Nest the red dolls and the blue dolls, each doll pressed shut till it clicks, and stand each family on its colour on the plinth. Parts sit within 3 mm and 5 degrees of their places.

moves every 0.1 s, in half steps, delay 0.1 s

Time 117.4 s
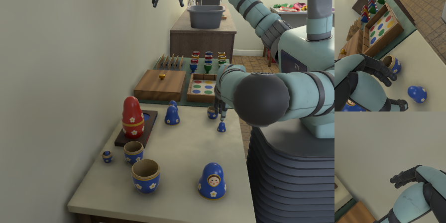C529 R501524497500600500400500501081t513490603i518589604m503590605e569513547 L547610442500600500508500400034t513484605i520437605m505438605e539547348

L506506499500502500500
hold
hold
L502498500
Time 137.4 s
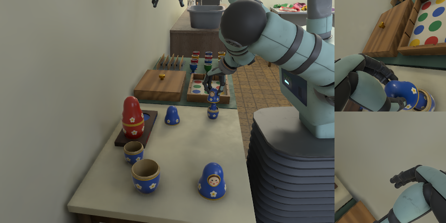C529 R501524498500600500400500501081t513490603i518589604m503590605e569513547 L543597465500600500570500429026t513480604i520442605m505442605e539521384

hold
hold
hold
L502512498
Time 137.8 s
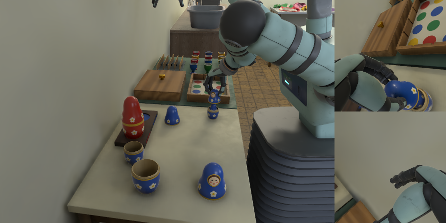C529 R501524498500600500400500501081t513490603i518589604m503590605e569513547 L543598465500600500570500429026t513480604i520442605m505442605e539522384

L502528498
L502532498
L500530498502500502500
L502520498
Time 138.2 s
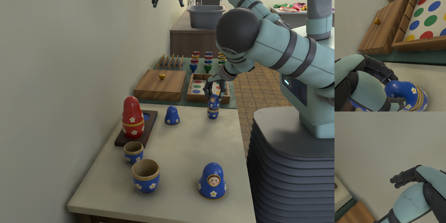C529 R501524498500600500400500501081t513490603i518589604m503590605e569513547 L543604465500600500570500429026t513480604i520442605m505442605e537526386

L504512499
L502508498500500500500
L502506498
L502508496
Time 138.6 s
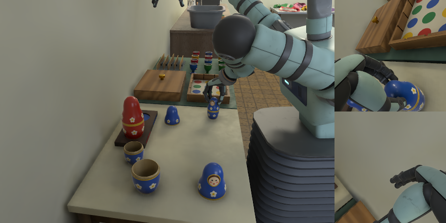C529 R501524498500600500400500501081t513490603i518589604m503590605e569513547 L543607465499600500570501429026t513480604i520442605m505442605e536529387

L500512496
hold
hold
hold
L502490498
